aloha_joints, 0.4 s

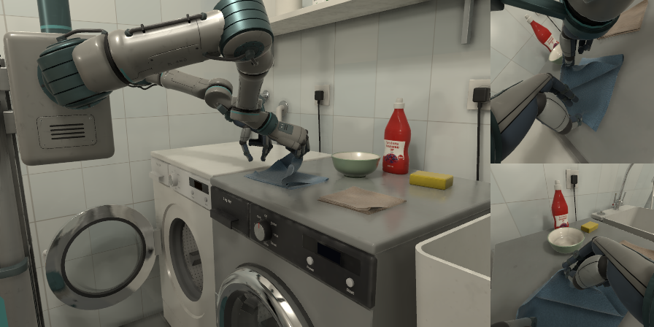R joints 109 29 56 104 19 75 -44, 642 -56 925, 49 39 -78, 67 -74 5, 0, tips 19 46 120, 30 55 121, 6 50 122, -8 29 64, -17 31 56. L joints 102 43 69 109 50 55 -141, 554 37 909, 0 -3 -100, -90 44 -2, 23, tips 15 -29 122, 24 -66 123, 6 -67 123, -9 -31 78, -18 -32 70. Torso joints 789. Camera 30 -896 1107, 45 87 -20, 89 -46 -2
[1.785, 0.750, 1.212, 1.910, 0.879, 0.967, -2.466, 0.24, 0.015, -0.029, 0.122, 0.024, -0.066, 0.123, 0.006, -0.067, 0.123, -0.009, -0.031, 0.078, -0.018, -0.032, 0.070, 1.895, 0.511, 0.974, 1.816, 0.337, 1.316, -0.771, 0.00, 0.019, 0.046, 0.120, 0.030, 0.055, 0.121, 0.006, 0.050, 0.122, -0.008, 0.029, 0.064, -0.017, 0.031, 0.056, 0.789]

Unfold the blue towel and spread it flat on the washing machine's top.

[1.777, 0.735, 1.209, 1.903, 0.869, 0.961, -2.455, 0.24, 0.015, -0.029, 0.122, 0.024, -0.066, 0.123, 0.006, -0.067, 0.123, -0.009, -0.031, 0.078, -0.018, -0.032, 0.070, 1.894, 0.516, 0.971, 1.822, 0.324, 1.316, -0.762, 0.00, 0.020, 0.071, 0.106, 0.020, 0.039, 0.114, 0.004, 0.037, 0.115, -0.008, 0.029, 0.063, -0.017, 0.031, 0.057, 0.789]
